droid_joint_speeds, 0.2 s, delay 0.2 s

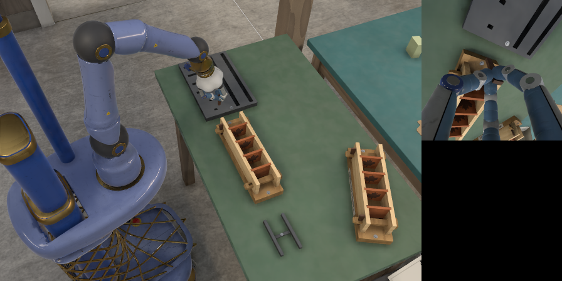R joints -6 1 -5 126 -2 35 18, 458 -1 142, 30 -2 -95, 92 -26 29, 0, tips 0 -6 145, 9 3 147, -8 3 147. Torso joints 506. Base. Camera -102 -747 1153, 34 48 -81, 81 -59 -1

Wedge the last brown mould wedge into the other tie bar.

[0.41, -0.10, -0.62, 0.10, 0.74, 0.12, -1.54, 1.00, 0.000, 0.000, 0.000, 0.000, 0.000, 0.000, 0.000, 0.000, 0.000, 0.000, 0.000, 0.000, 0.00]
